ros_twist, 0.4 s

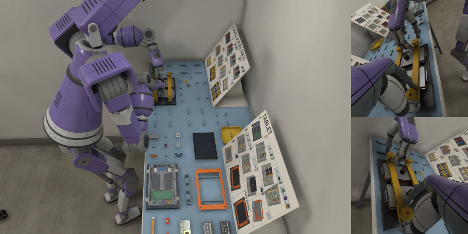R 331 34 55, 1 0 -100, 92 39 1, 38, tips 15 20 125, 24 74 126, 6 74 126, -10 40 66. L 421 204 54, 0 1 -100, 7 100 1, 25, tips 19 -27 124, 24 -69 126, 5 -64 125, -10 -43 56. Base. Camera -151 -986 1112, 35 58 -74, 86 -51 0

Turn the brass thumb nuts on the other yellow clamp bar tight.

right_twist: {linear: {x: 0.000, y: 0.000, z: 0.000}, angular: {x: 0.00, y: 0.00, z: 0.00}}
right_gripper: {position: 0.039}
right_thumb: {thumb_x: 0.000, thumb_y: 0.000, thumb_z: 0.000}
right_index: {index_x: 0.000, index_y: 0.000, index_z: 0.000}
right_middle: {middle_x: 0.000, middle_y: 0.000, middle_z: 0.000}
right_ring: {ring_x: 0.000, ring_y: 0.000, ring_z: 0.000}
left_twist: {linear: {x: 0.000, y: -0.002, z: 0.002}, angular: {x: 0.00, y: -0.01, z: 0.82}}
left_gripper: {position: 0.039}
left_thumb: {thumb_x: -0.010, thumb_y: 0.018, thumb_z: 0.000}
left_index: {index_x: 0.000, index_y: -0.003, index_z: -0.003}
left_middle: {middle_x: 0.003, middle_y: -0.015, middle_z: -0.001}
left_ring: {ring_x: 0.000, ring_y: 0.008, ring_z: 0.024}
cmd_vel: {linear: {x: 0.000, y: 0.000}, angular: {z: 0.000}}
